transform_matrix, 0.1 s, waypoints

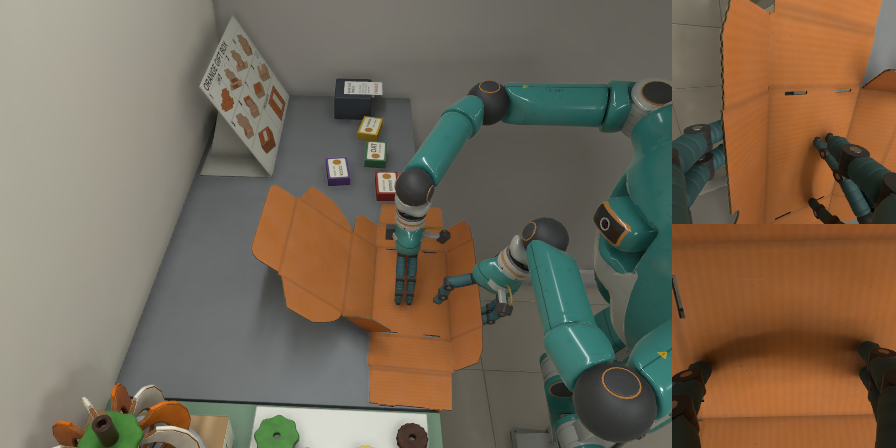R 534 -34 18, 1 0 -100, 2 100 0, 126, tips 0 -72 147, 12 71 148, -12 74 146. L 433 97 69, 44 -10 -89, 89 -2 45, 80, tips 0 46 146, 12 -50 146, -12 -51 147. Base. Camera 640 808 920, 4 -74 -67, -100 -5 0
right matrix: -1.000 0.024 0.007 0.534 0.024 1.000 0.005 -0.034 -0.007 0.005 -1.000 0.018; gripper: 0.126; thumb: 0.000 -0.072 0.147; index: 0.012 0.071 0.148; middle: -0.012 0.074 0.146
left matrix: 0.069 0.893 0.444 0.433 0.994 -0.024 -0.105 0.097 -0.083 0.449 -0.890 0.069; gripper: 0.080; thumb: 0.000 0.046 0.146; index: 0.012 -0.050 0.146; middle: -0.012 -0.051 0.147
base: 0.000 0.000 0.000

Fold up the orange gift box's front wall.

right matrix: -1.000 0.012 0.007 0.531 0.012 1.000 0.010 -0.035 -0.007 0.010 -1.000 0.009; gripper: 0.114; thumb: 0.000 -0.067 0.148; index: 0.012 0.067 0.149; middle: -0.012 0.074 0.147
left matrix: 0.080 0.915 0.395 0.456 0.987 -0.017 -0.163 0.095 -0.142 0.403 -0.904 0.078; gripper: 0.065; index: 0.012 -0.043 0.146; middle: -0.012 -0.044 0.146
base: 0.001 0.000 -0.001
